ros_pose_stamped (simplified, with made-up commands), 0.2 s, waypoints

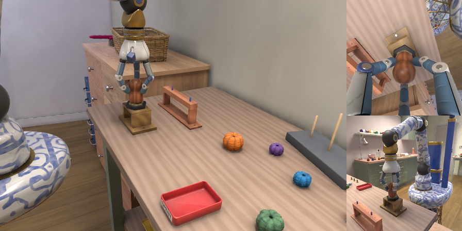R 449 4 127, 0 0 -100, -49 87 1, 37, tips 0 -27 146, 23 13 147, -23 13 146. Base. Camera 135 -683 391, 50 75 -43, 84 -54 3
pose: {position: {x: 0.4494, y: 0.0043, z: 0.1270}, orientation: {x: 0.252, y: -0.968, z: -0.003, w: 0.002}}
gripper: {position: 0.0375}
thumb: {thumb_x: 0.0000, thumb_y: -0.0273, thumb_z: 0.1461}
index: {index_x: 0.0231, index_y: 0.0132, index_z: 0.1466}
middle: {middle_x: -0.0228, middle_y: 0.0131, middle_z: 0.1464}
base: {forward: 0.0000, left: 0.0000, turn_left: 0.000}

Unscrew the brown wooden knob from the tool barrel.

pose: {position: {x: 0.4498, y: 0.0041, z: 0.1267}, orientation: {x: -0.200, y: -0.980, z: -0.001, w: 0.001}}
gripper: {position: 0.0417}
thumb: {thumb_x: 0.0000, thumb_y: -0.0286, thumb_z: 0.1461}
index: {index_x: 0.0251, index_y: 0.0142, index_z: 0.1466}
middle: {middle_x: -0.0245, middle_y: 0.0140, middle_z: 0.1464}
base: {forward: -0.0001, left: 0.0001, turn_left: 0.000}
